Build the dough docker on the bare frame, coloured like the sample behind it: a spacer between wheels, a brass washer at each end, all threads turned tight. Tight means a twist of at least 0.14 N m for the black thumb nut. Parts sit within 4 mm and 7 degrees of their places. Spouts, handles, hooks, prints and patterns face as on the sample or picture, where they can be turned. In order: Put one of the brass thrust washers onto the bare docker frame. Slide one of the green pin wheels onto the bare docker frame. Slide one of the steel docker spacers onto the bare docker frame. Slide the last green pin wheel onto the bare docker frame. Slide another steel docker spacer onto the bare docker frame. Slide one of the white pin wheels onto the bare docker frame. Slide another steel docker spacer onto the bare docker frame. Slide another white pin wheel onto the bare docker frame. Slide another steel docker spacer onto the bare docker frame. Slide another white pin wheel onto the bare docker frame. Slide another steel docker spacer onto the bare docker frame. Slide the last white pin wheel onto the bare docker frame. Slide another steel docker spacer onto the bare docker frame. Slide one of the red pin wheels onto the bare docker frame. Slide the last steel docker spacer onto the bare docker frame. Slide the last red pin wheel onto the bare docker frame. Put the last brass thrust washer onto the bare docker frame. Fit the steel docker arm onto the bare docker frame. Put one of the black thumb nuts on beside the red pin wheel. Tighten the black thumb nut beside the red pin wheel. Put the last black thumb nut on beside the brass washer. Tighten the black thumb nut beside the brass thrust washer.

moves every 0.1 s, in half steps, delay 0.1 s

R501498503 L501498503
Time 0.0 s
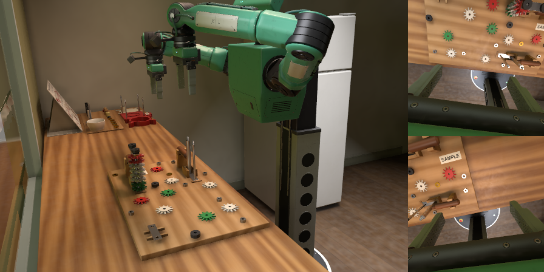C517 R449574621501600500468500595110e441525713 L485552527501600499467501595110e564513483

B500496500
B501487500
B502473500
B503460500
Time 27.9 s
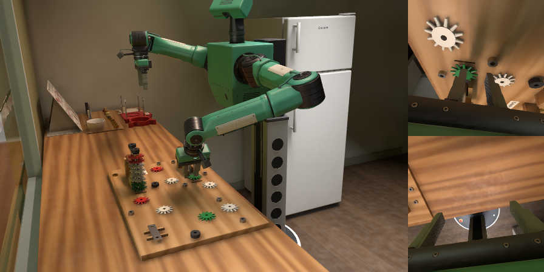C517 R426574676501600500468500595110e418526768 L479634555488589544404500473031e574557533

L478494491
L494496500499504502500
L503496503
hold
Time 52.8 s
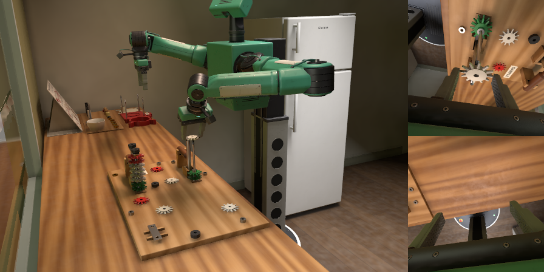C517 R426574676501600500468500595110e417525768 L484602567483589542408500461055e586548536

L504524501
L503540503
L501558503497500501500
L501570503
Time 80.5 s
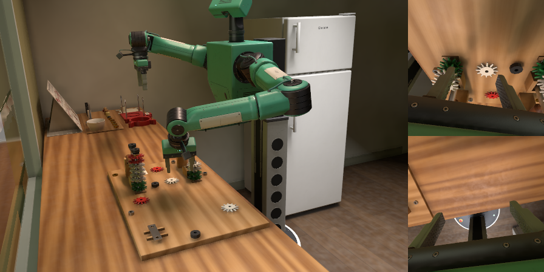C517 R425574676501600500468500595110e417525768 L470628551497592540400500491070e562564532

L467524551491534501500e434530500
L475520553493528502500
L485514544496520500500
L494506526497510501500
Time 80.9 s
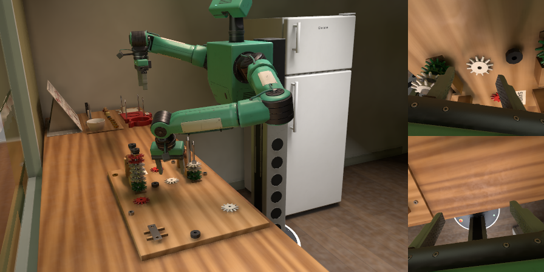C517 R426574676501600500468500595110e417525768 L464633561505594535401500514070e552569532

hold
L501498503
hold
hold
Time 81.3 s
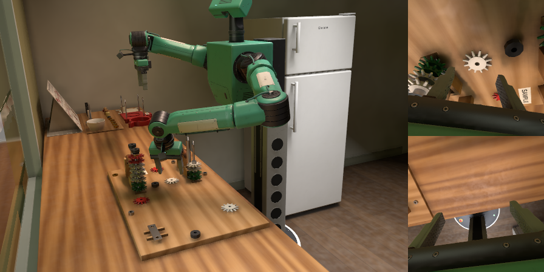C517 R426574676501600500468500595110e417525768 L463634563505594534401500516070e552570532

hold
L500510504
L502522505
L502528505
L501524503
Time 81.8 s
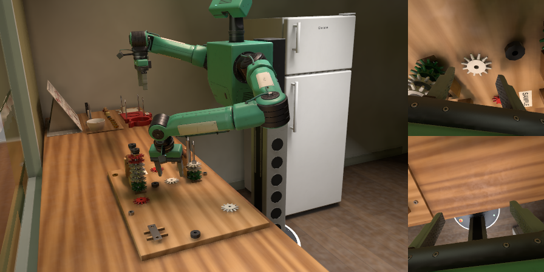C517 R426574676501600500468500595110e417525768 L463637563505594534401500516070e551571533

L501520503
L501518503
hold
L501502503
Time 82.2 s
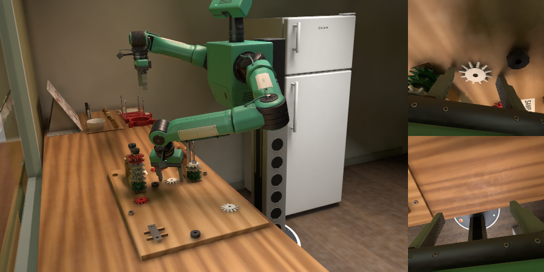C517 R426574676501600500468500595110e417525768 L463641563505594534401500516070e551572533

hold
L501498503498500499460
L501498503500500500460
L501498503500500500460
L502498501500500500490
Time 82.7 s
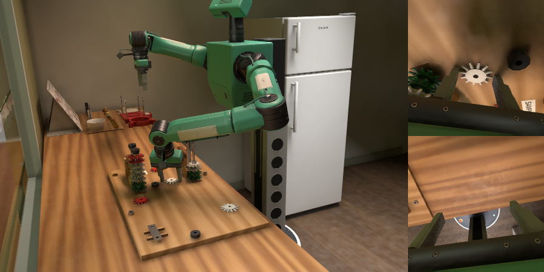C517 R426574676501600500468500595110e417525768 L463642563505594534401500516055e551572533

L502498501500500500490
L501498503500500500490
hold
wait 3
L503474503
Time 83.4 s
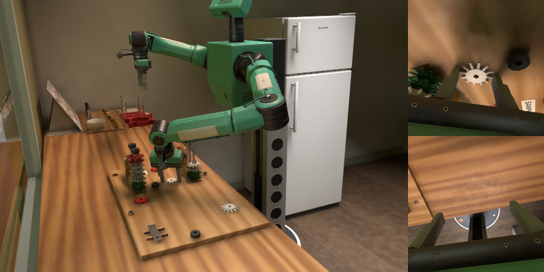C517 R426574676501600500468500595110e417525768 L463642563506594534401500516055e551572533

L506446502500498500500
L514416503498492499500
L519398505500486500500
L523390507500482500500
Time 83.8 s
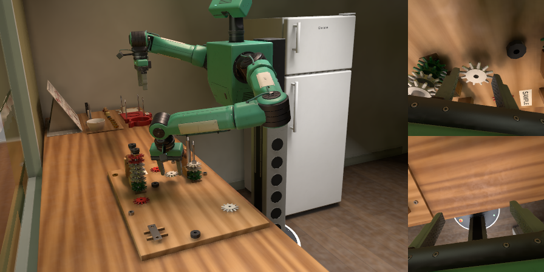C517 R426574676501600500468500595110e417525768 L465629563504594533401500513055e555567532

L525388508500480500500
L527390508500480500500
L528398506500480500500
L536428508500474500500
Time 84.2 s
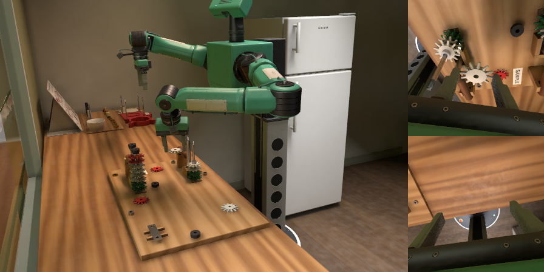C517 R426574676501600500468500595110e417525768 L470607564499594534400500498055e563560532

L546464509500466500500
L551490512500462500500
L549500511500462500500
L539504509500470500500
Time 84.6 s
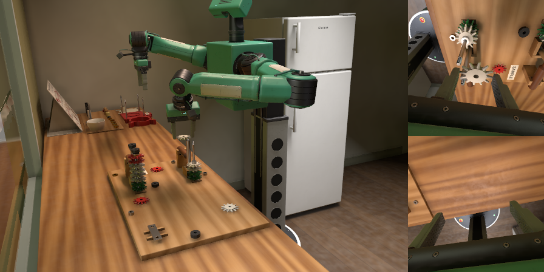C517 R426574676501600500468500595110e417525768 L479600566491594533403499474055e578553534

L528504506500478500500
L515500506
L505498504501496498500
L501498503
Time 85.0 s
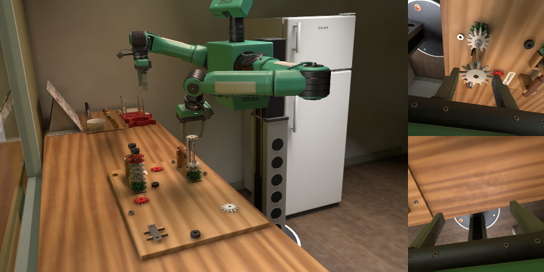C517 R426574676501600500468500595110e417525768 L484601567486594531408500461055e583550535

L501498503500500500500
L501500503
L504504501
L504512500
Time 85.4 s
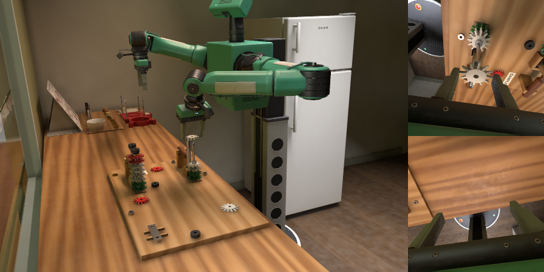C517 R426574676501600500468500595110e417525768 L484601567487594532408500461055e583550535

L504518500
L504522501
L501538503
L501556503
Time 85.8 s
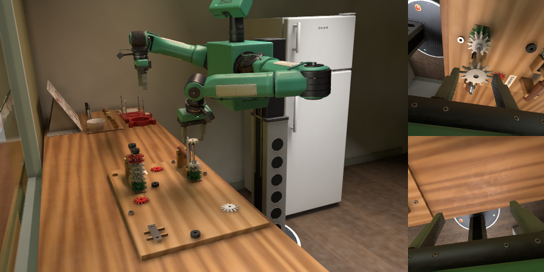C517 R426574676501600500468500595110e417525768 L485606566487594532408500461055e584550535

L501568503
L502566501
L501550503
L501532503499500502515
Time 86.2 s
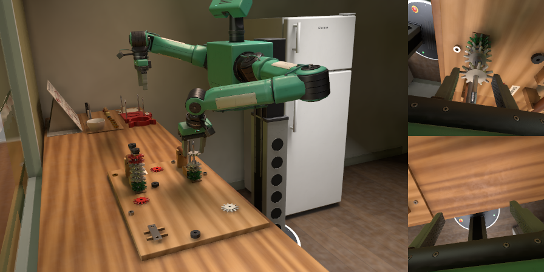C517 R426574676501600500468500595110e417525768 L485620566487594532408500461055e582552535

L501514503
hold
hold
hold
hold
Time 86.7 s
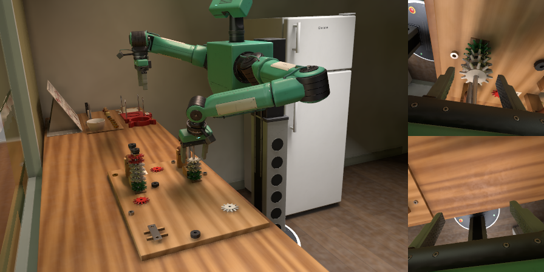C517 R426574676501600500468500595110e417525768 L484623566486594532408500461070e582552535

L507488481
L510480457500498500461
L490486432502494501500
L464498417504490501500
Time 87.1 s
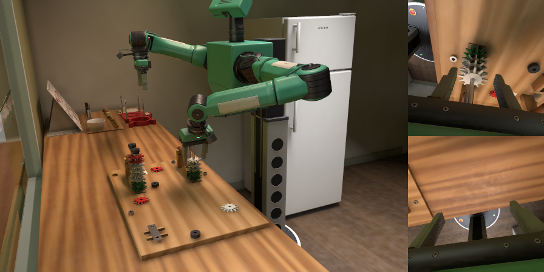C517 R426574676501600500468500595110e417525768 L484620558485594532408499460040e583551535

L441510415504486501500
L430516417504484501500
L426520421504484501500e427540484
L426520421503486503500e423536487
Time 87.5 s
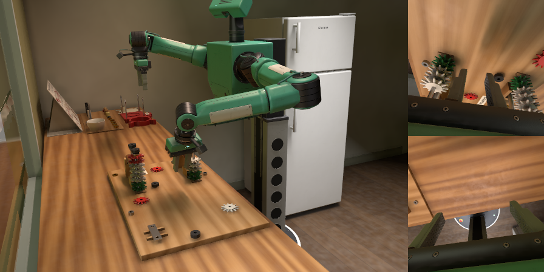C517 R425574676501600500468500595110e417525768 L470624540482592534413501451031e572558533

L424518421503486503500
L426520421503484503500
L424522421503484503500
L424522421500484504500
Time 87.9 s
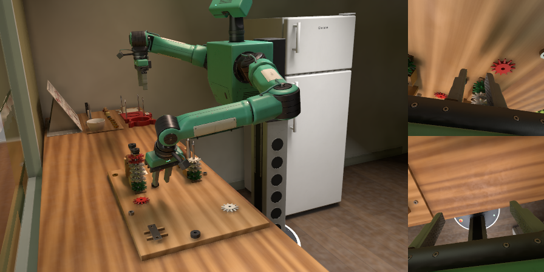C517 R426574676501600500468500595110e417525768 L454628523476591535419501442031e556566532

L424520421500484504500
L427518424500484504500
L441514438501488503500
L457510457501492503500
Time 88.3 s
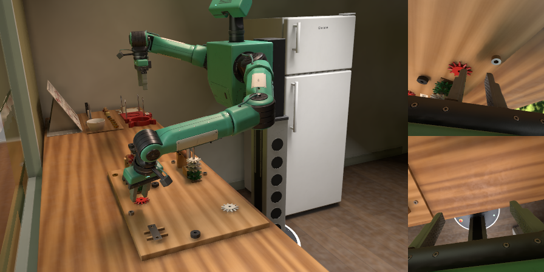C517 R426574676501600500468500595110e417525768 L439632507471589534425501434031e536572534

L476504478499494502500
hold
hold
hold
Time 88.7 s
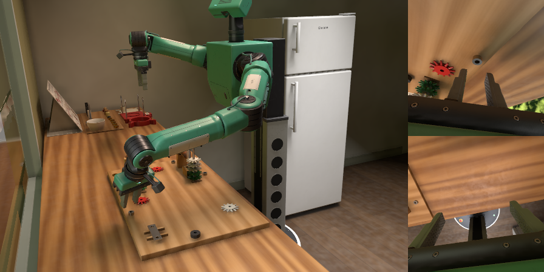C517 R426574676501600500468500595110e417525768 L436633504469589533427500432031e532573535

L501508503
L501520503
L503526503
L503522503
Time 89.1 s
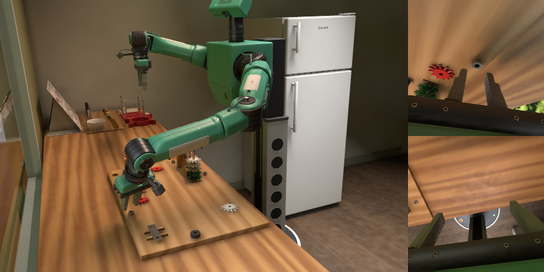C517 R426574676501600500468500595110e417525768 L436637504469589533427500432031e531574536

L503518503
L501516503
L501510503
hold
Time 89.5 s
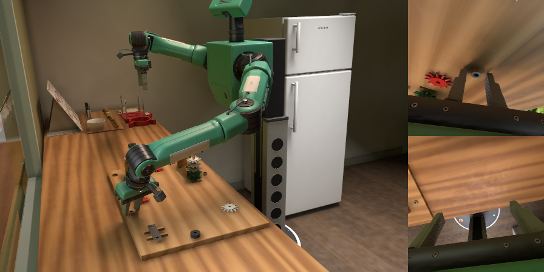C517 R426574676501600500468500595110e417525768 L436641504469589533427500432031e531576536

hold
L501496503500500500469
hold
hold
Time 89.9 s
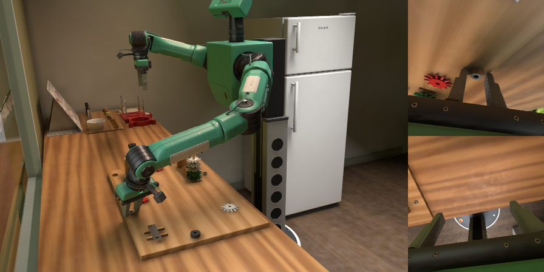C517 R426574676501600500468500595110e417525768 L436641504469589533427500432016e530576536

hold
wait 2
L505476509
L512454518500502500500
L530438540500506500500
